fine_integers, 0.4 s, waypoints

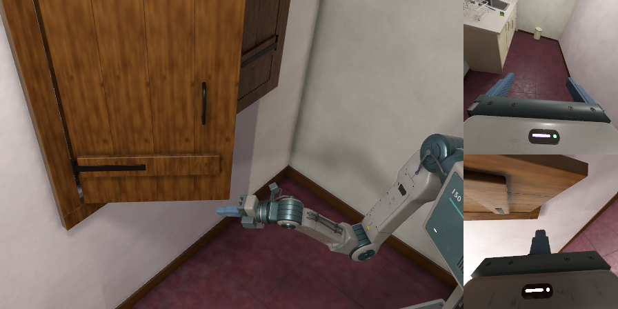R 666 -350 925, 79 -50 -35, -39 3 -92, 0. L 415 611 1388, 84 32 -43, 44 -87 21, 110. Camera 953 559 2143, -22 -66 -72, -96 26 5
66590,-34975,92488,-12656,18739,-14382,0,41459,61073,138841,-24897,-7668,-16328,11000

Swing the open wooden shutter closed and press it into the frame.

67935,-39058,93030,-11460,22340,-14338,0,41478,61028,138849,-24885,-7653,-16343,11000
